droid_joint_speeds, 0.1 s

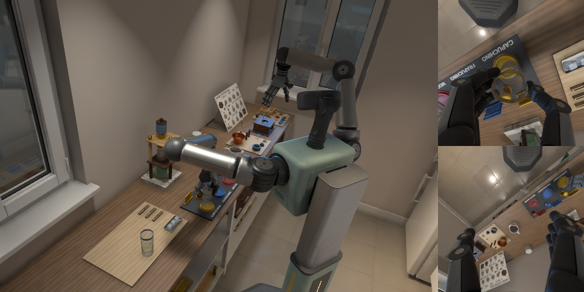R joints 156 11 -142 79 -84 66 40, 525 -195 562, 0 0 -100, 0 100 0, 126, tips 0 -75 145, 23 74 147, 0 74 147, -23 74 147. L joints 97 48 -113 115 -72 -2 65, 456 238 130, -2 -1 -100, 1 100 -1, 51, tips 0 33 145, 23 -27 146, 0 -35 147, -23 -27 146. Torso joints 792. Base. Camera -645 907 1198, 72 -47 -52, -50 -86 9

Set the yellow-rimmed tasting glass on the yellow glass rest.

[0.00, 0.00, 0.00, 0.00, 0.00, 0.00, 0.00, 0.00, 0.000, 0.000, 0.000, 0.000, 0.000, 0.000, 0.000, 0.000, 0.000, 0.000, 0.000, 0.000, -0.08, -0.10, -0.01, -0.07, 0.05, -0.05, 0.04, 0.71, 0.000, 0.000, 0.000, 0.000, 0.000, 0.000, 0.000, 0.000, 0.000, 0.000, 0.000, 0.000, 0.000, 0.000, 0.000, 0.00]
